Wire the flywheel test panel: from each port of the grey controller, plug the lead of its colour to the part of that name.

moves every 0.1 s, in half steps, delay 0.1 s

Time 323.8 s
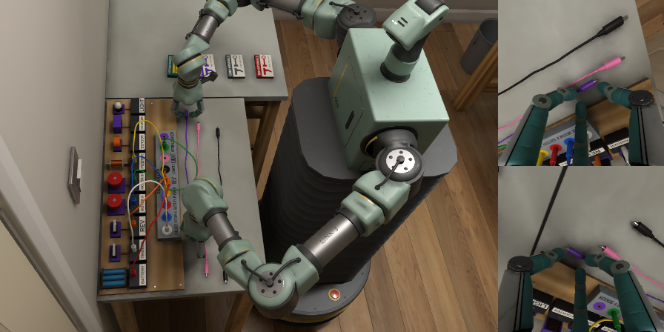C558 R495815491500600504511504401030t500463646i513508646m485507647e529739548 L509815385501600496509496401029t500537647i513492646m487492646e547743330

hold
hold
hold
hold
L504504501500496500500
L504512501499494502500
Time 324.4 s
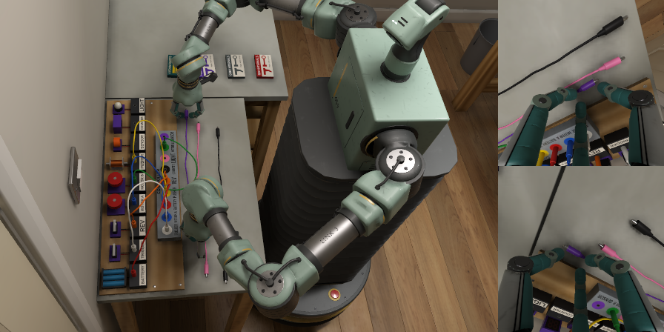C558 R495815491499600505511505401030t500463646i513508646m485507647e528739548 L509815385501600496510496401029t500537647i513492646m487492646e548744330

L504518501499492502500
R502498501 L502522501499494502500
L502520501
L503514499500498500500
L503508499
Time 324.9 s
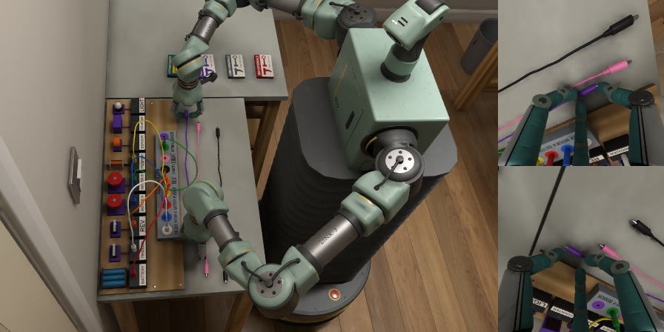C558 R495815491499600505511505401030t500463646i513508646m485507647e529739548 L510819385500600495514495401029t500537647i513492646m487492646e548747331

L503506499
Lt500501500
hold
hold
Lt500499500
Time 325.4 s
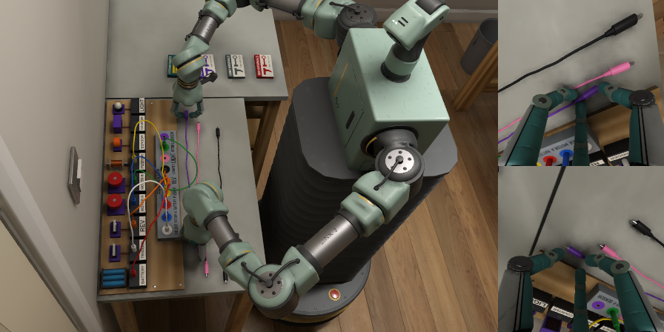C558 R495815491499600505511505401030t500463646i513508646m485507647e529739548 L510820385500600495514495401029t500538646i513492646m487492646e548747331

Lt500499500
hold
L503500499
L503500497
hold
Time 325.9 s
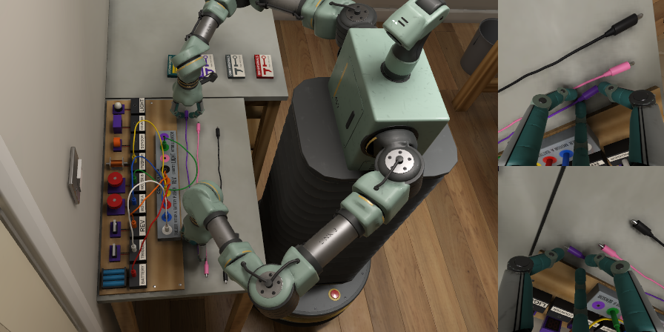C558 R495815491499600505511505401030t500463646i513508646m485507647e529739548 L510821385500600495514495401029t500538646i513492646m487492646e548747331

hold
hold
hold
hold
hold
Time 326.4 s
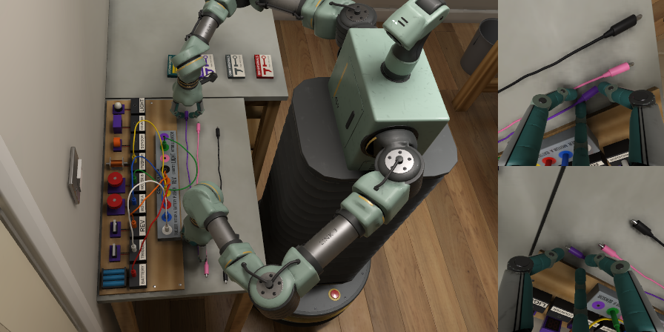C558 R495815491499600505511505401030t500463646i513508646m485507647e529739548 L510821385500600495514495401029t500538646i513492646m487492646e548747330

Li497502500m504502500
hold
Li497502500
Li498502500m502502500
hold
Li499501500
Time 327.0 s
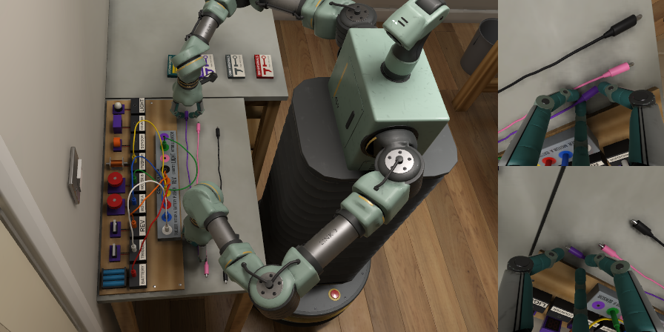C558 R495815491499600505511505401030t500463646i513508646m485507647e529739548 L510821385500600495514495401024t500538646i510495647m491495646e548747330

hold
hold
hold
L502496501494500500500
L503494503484500499500
L504490506472500497500
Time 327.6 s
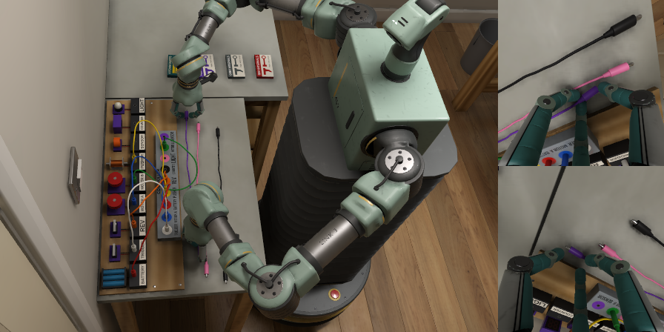C558 R495815491499600505511505401030t500463646i513508646m485507647e529739548 L510821385501600493514493401023t500538646i509495647m491495646e547747332

L504486506462500493500
L504486508456500493500
L506488508454500493500
L506492508454500493500
L506494506454500493500
